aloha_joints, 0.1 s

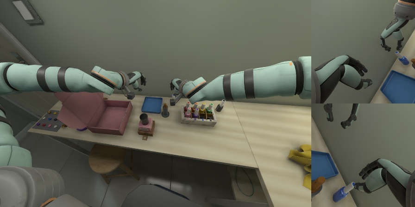R joints 120 32 -108 95 44 -44 112, 595 98 103, 30 20 -93, 78 52 36, 21, tips 13 22 105, 17 56 105, 4 56 105. L joints 103 95 -91 135 54 -58 98, 531 241 160, 34 -6 -94, -93 14 -34, 20, tips 13 -23 105, 18 -56 106, 3 -55 105. Torso joints 162. Base. Head 19 36. Camera 197 31 472, 60 27 -75, 32 -94 -8
[1.806, 1.650, -1.594, 2.353, 0.935, -1.012, 1.709, 0.25, 0.013, -0.023, 0.105, 0.018, -0.056, 0.106, 0.003, -0.055, 0.105, 2.089, 0.559, -1.885, 1.660, 0.764, -0.770, 1.955, 0.26, 0.013, 0.022, 0.105, 0.017, 0.056, 0.105, 0.004, 0.056, 0.105, 0.162, 0.000, 0.000, 0.000, 0.340, 0.630]

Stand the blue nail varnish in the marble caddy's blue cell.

[1.806, 1.650, -1.594, 2.353, 0.935, -1.013, 1.709, 0.25, 0.013, -0.022, 0.104, 0.018, -0.056, 0.106, 0.003, -0.056, 0.105, 2.081, 0.558, -1.883, 1.662, 0.756, -0.776, 1.961, 0.26, 0.013, 0.023, 0.105, 0.017, 0.056, 0.105, 0.004, 0.055, 0.105, 0.162, 0.000, 0.000, 0.000, 0.338, 0.628]
